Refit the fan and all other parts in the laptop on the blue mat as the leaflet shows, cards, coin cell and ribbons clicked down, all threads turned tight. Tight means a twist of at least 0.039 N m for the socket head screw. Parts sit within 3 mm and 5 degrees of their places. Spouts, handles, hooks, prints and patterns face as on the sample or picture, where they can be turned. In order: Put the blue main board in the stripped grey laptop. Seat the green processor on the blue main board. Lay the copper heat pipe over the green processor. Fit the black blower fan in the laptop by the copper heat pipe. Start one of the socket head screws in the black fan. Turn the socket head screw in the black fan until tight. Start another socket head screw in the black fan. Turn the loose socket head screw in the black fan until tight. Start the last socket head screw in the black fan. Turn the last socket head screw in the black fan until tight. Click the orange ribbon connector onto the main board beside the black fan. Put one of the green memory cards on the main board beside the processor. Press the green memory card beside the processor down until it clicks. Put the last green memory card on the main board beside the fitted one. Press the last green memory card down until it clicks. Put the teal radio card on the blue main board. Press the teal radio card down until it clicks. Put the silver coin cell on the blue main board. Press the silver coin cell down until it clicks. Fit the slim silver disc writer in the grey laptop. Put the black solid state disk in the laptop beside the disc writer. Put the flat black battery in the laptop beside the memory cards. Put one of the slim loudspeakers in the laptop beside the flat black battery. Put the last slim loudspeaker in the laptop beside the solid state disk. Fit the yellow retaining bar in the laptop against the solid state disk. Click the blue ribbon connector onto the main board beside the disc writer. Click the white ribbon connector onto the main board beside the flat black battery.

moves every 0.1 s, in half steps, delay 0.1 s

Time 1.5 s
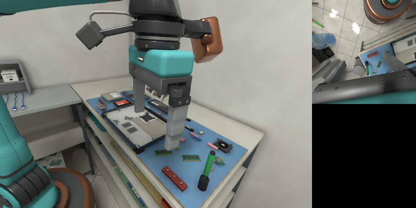C526 R499535303500600500451500587110

E457541
E423573
E391603
E368625
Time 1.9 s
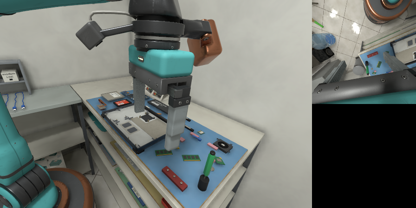C526 R499535303500600500451500587110

E356636
E358635
E374620
E401594
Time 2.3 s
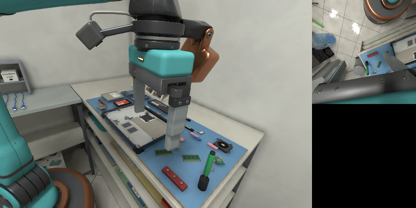C526 R499535303500600500451500587110

E437560
hold
hold
hold
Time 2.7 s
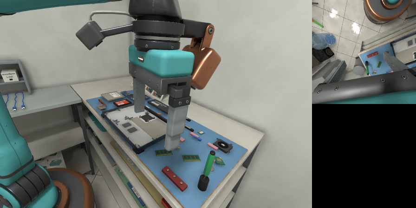C526 R499535303500600500451500587110

hold
hold
hold
R494502519
R490506543500500500460
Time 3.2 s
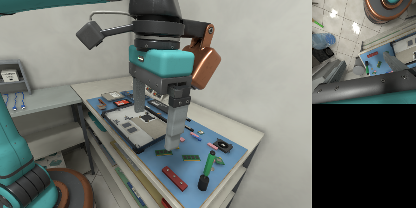C526 R499535303500600500451500587110

R486514579500498500460
R482520607500498500460
R480526631500498500500
R478528641501496498500
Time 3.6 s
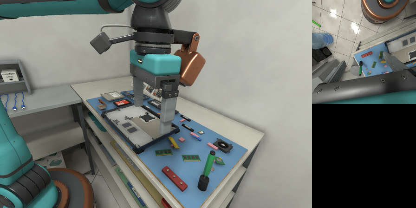C526 R497538319499600499451500587110

R479530647501496498465
R477530648503496499500
R477530649503496499500
R478530647503496499500
